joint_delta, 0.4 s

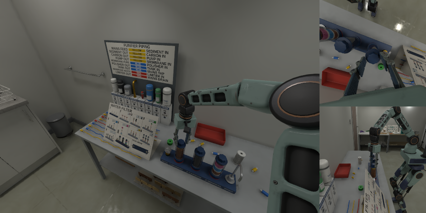R joints 3 39 49 95 -32 61 -161, 471 266 201, 0 0 -100, -59 81 0, 52. Torso joints 384. Base. Camera 0 174 740, 75 37 -55, 44 -90 0

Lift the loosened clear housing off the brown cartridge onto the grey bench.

R482485471501525493615499 B500500500
